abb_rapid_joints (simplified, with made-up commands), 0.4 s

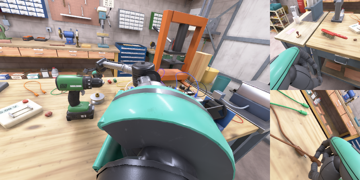R joints 105 86 -109 58 77 -45 14, 443 -775 26, -8 -17 -98, 81 -59 4, 2, tips 18 34 106, 18 59 108, 6 44 66, -10 41 59, -21 40 54. L joints 52 66 0 106 102 -97 25, 428 297 283, -15 -45 -88, -95 31 0, 11, tips 15 -28 124, 15 -65 125, 6 -43 74, -10 -40 66, -21 -39 60. Torso joints 247. Base. Head -80 29. Camera 71 -89 425, 10 -86 -50, -98 -18 12
T_ROB_R: MoveAbsJ [105.2,86.0,-108.8,57.9,77.0,-44.5,13.5], v10, fine, tool0;
T_ROB_R: g_MoveTo 2.3;
T_ROB_R: Set_thumb [17.6,33.8,106.1];
T_ROB_R: Set_index [18.3,58.5,107.7];
T_ROB_R: Set_middle [6.4,43.7,65.7];
T_ROB_R: Set_ring [-9.9,40.7,59.2];
T_ROB_R: Set_little [-21.1,40.0,53.7];
T_ROB_L: MoveAbsJ [51.9,65.8,0.0,106.4,101.5,-97.2,24.6], v10, fine, tool0;
T_ROB_L: g_MoveTo 10.9;
T_ROB_L: Set_thumb [15.2,-28.4,124.4];
T_ROB_L: Set_index [15.5,-65.3,125.1];
T_ROB_L: Set_middle [6.1,-43.3,73.7];
T_ROB_L: Set_ring [-9.7,-40.3,65.7];
T_ROB_L: Set_little [-21.0,-38.9,59.5];
Set_torso [247.0];
Set_base [0.0,0.0,0.0];
Set_head [-79.5,28.7];

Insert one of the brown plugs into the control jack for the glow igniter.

T_ROB_R: MoveAbsJ [105.7,86.2,-108.3,58.6,75.8,-45.5,14.0], v20, fine, tool0;
T_ROB_R: g_MoveTo 0.0;
T_ROB_R: Set_thumb [17.7,35.3,105.4];
T_ROB_R: Set_index [18.6,56.2,106.7];
T_ROB_R: Set_middle [6.3,43.7,65.9];
T_ROB_R: Set_ring [-10.0,41.0,59.2];
T_ROB_R: Set_little [-20.6,40.0,53.7];
T_ROB_L: g_MoveTo 10.7;
T_ROB_L: Set_thumb [15.4,-28.8,124.3];
T_ROB_L: Set_index [14.8,-64.8,125.2];
T_ROB_L: Set_middle [5.8,-43.7,73.3];
T_ROB_L: Set_ring [-9.7,-40.3,65.1];
T_ROB_L: Set_little [-20.8,-38.9,59.6];
Set_base [0.1,0.0,0.0];
Set_head [-79.4,28.7];
